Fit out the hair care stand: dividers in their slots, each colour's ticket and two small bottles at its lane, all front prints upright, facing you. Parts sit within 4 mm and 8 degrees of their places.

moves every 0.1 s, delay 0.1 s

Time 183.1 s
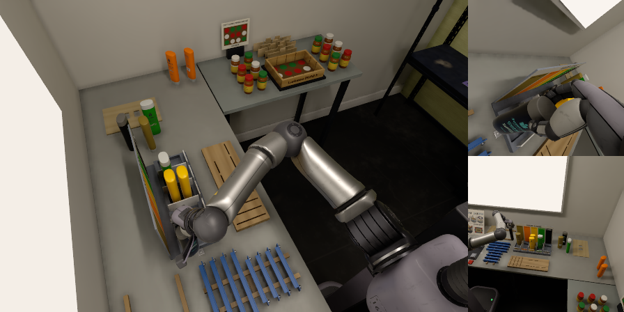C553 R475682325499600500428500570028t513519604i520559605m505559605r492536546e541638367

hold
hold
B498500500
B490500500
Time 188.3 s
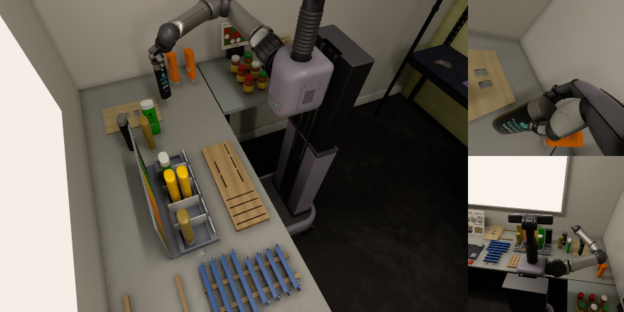C553 R425682497500600500429500571028t512519604i520559605m505560605r492536546e491639538

B527500500
hold
hold
hold
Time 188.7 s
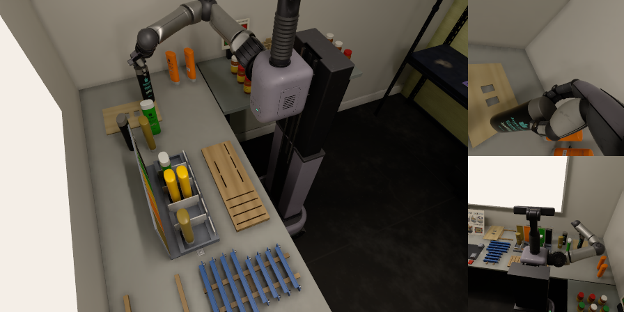C553 R412682492500600500429500571028t512519604i520559605m505560605r492536546e480639534

hold
hold
hold
hold
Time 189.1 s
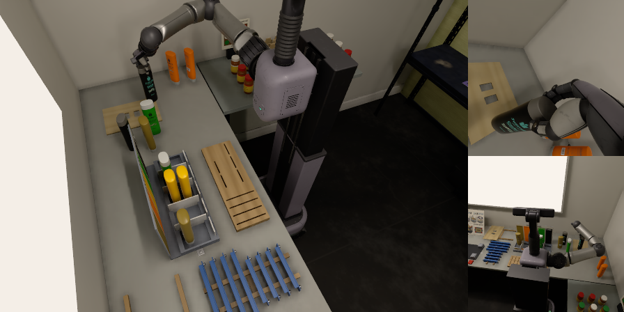C553 R414682493500600500429500571028t512519604i520559605m505560605r492536546e480639534

hold
hold
hold
R505499501500498500500
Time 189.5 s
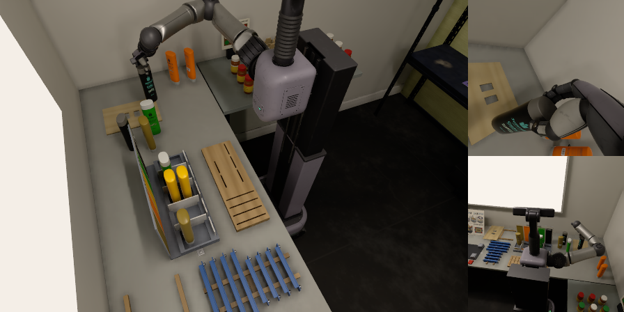C553 R414682493500600500429500571028t512519604i520559605m505560605r492536546e480639534

R512499503500496500500
R520499504500492500500
R527499502500489500500t504527490m500486495
R532500493500484500500
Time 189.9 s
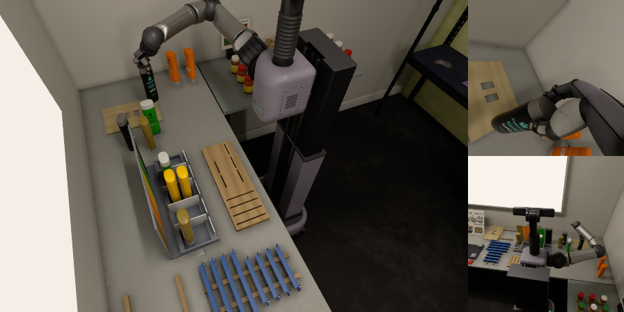C553 R416682493500600500427500568028t512519604i520559605m505560605r492536546e482641536

R535501482500479500500
R535501467500475500500
R532501453500472500500
R526501436500470500500
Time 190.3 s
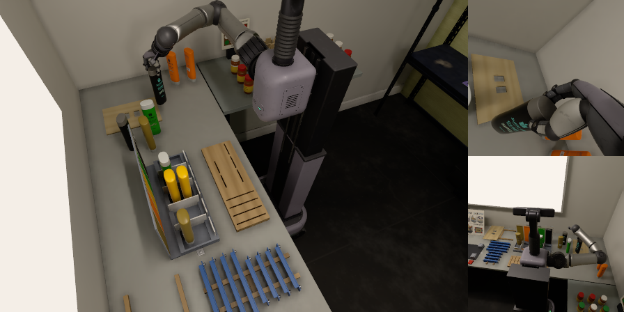C553 R426683490500600500415500553028t513519604i520559605m506560605r492536546e487648541

R519501422500469500500
R514502413500469500500
R512502408500469500500e462452451
R511503406500469500500e462457443
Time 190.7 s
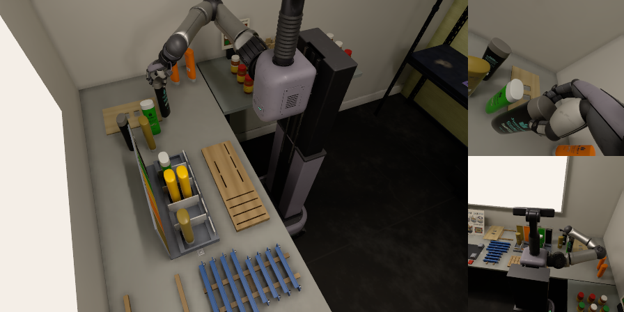C553 R432683469499600500403499523028t513519604i520559605m506560605r492536546e482639535

R511503405500469499500e463465438
R510506408499470499500
R510510412499471499500
R509515422499475500500
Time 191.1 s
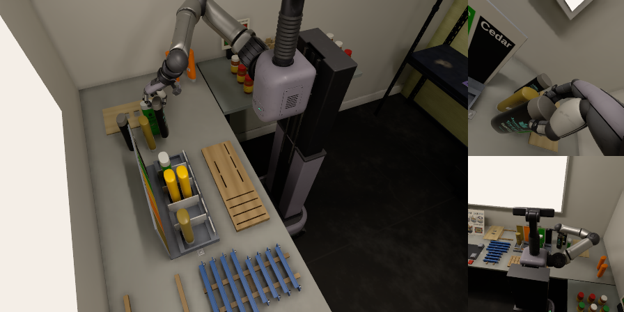C553 R436684441499600501400500491028t513519604i520559605m506560605r492536546e470626517

R508519433499478500500
R507521448499483500500
R505521461499488500500
R503520476499492500500e489511479
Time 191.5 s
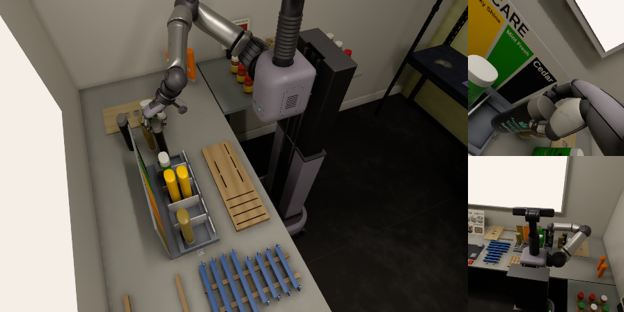C553 R438690420500600501406500467028t513519604i520559605m506560605r492536546e464623500

R502517486
R501512494
hold
hold
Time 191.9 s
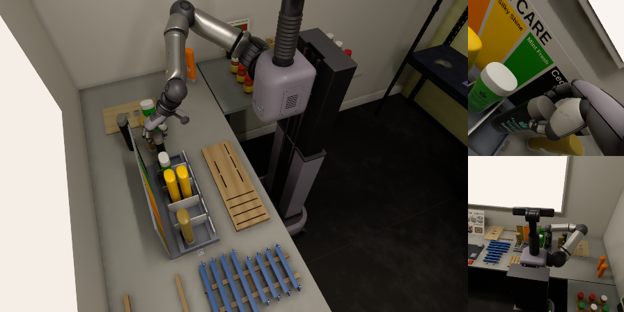C553 R439696414500600500408500460028t513519604i520559605m506560605r492536546e461626495

hold
hold
R501501499
R501504499500500501500
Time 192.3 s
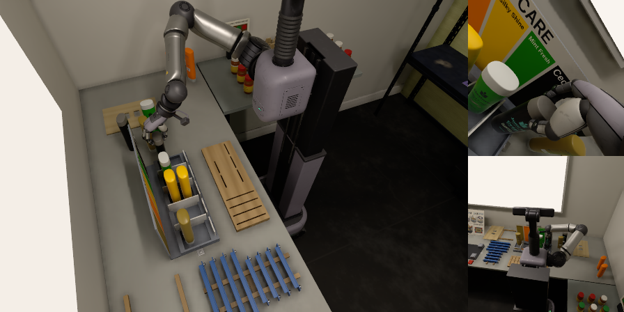C553 R439696413500600500408500460028t513519604i520559605m506560605r492536546e460627495

R501508499
R502510499499500501500
R502510499
R502509499
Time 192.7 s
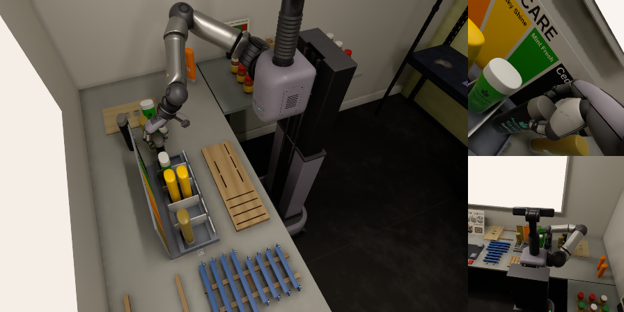C553 R439699413499600499408499460028t513519604i520559605m506560605r492536546e460627494

R501508499
R501507499
R501505499
hold
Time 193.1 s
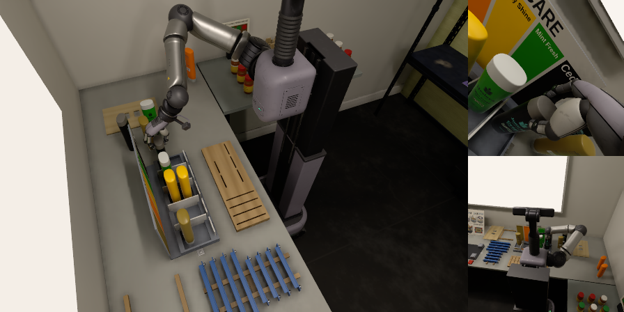C553 R439702413499600499408499460028t513519604i520559605m506560605r492536546e459629493

hold
hold
Rt502521494i499489497m499490496
Rt501507499i500496499m500496499
Rt500499500i500501500m500501500
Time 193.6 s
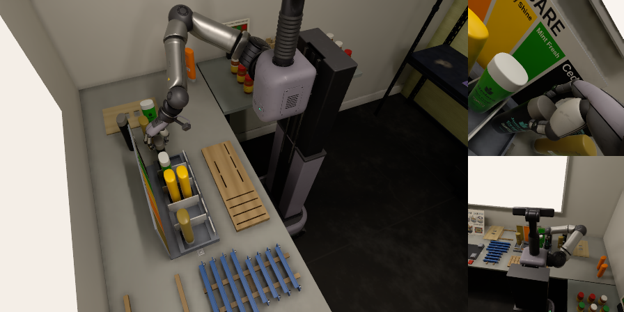C553 R439702413499600499408498460029t513518604i520560605m505560605r492536546e459629493

Rt500498500i500502500m500502500
Rt500498500i500503500m500503500
Rt500497500i500504500m500504500
Rt500488500i500511500m500511500r500499504
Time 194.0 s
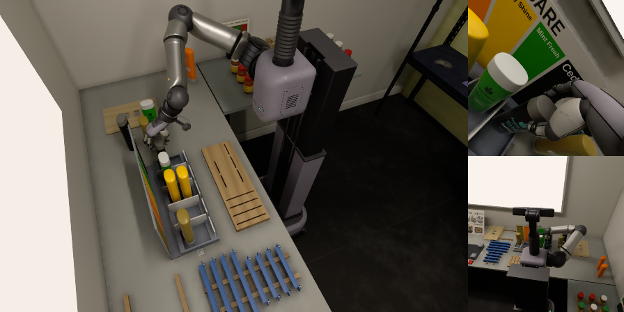C553 R439702413499600499408498460034t513516604i520563605m506563605r492536546e459629493

Rt499488500i500512500m500512500r500498506
Ri500509500m500509500r500498507
hold
Rt500499500r500500503
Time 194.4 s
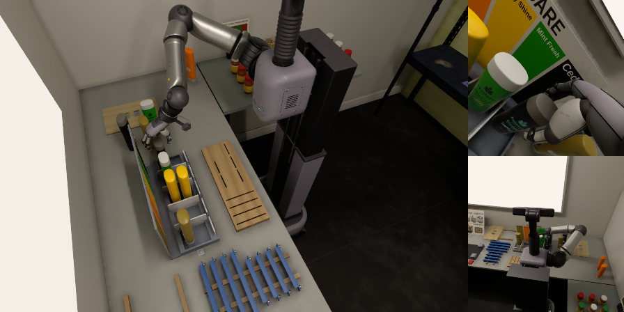C553 R439702413499600499408498460058t513504604i520574606m506574605r492534553e459629493

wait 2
Rr500500501
R501497499
R501491499
R501483500
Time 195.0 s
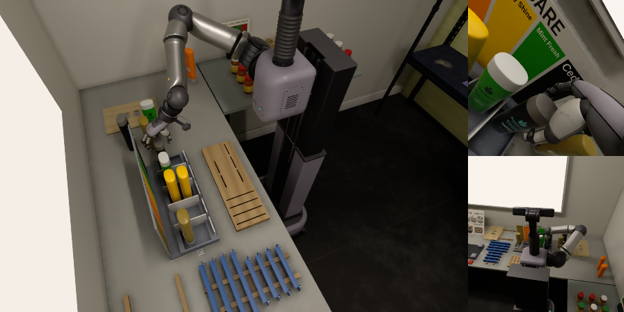C553 R439702413499600499408499460059t513504604i520575606m506575605r492534555e459629493

R500471503500503500500
R500463508500508500500
R498462517500517500500
R496467527500526500500e510486512
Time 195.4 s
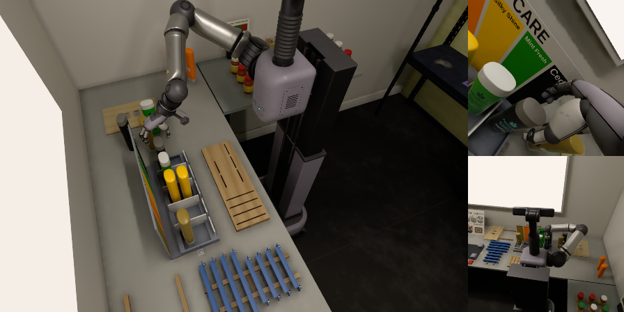C553 R438694414499600499407498464059t513504604i520575606m506575605r492534556e461626495

R493479537501536500500e508491511
R490491544501543500500e505495508
R484499545501549500500e502498502
R478503542501551500500e498500495
